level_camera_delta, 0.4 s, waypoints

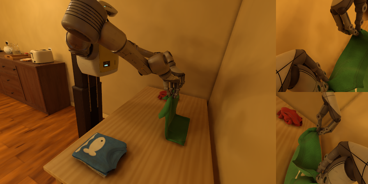R 212 292 666, 18 98 -8, 75 -8 66, 0, tips 19 49 132, 24 63 136, 6 60 136, -11 54 132. L 300 295 838, 17 98 -10, -56 18 81, 0, tips 18 -48 132, 25 -60 136, 6 -57 135, -11 -52 132. Base. Camera 1313, 3 39 92, 100 -8 0

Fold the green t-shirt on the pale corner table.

R442538528502498506500t502523489i498479491m500490495r500500500 L443537527504507504500t502476488i496520491m500508496r500500500 B500500500
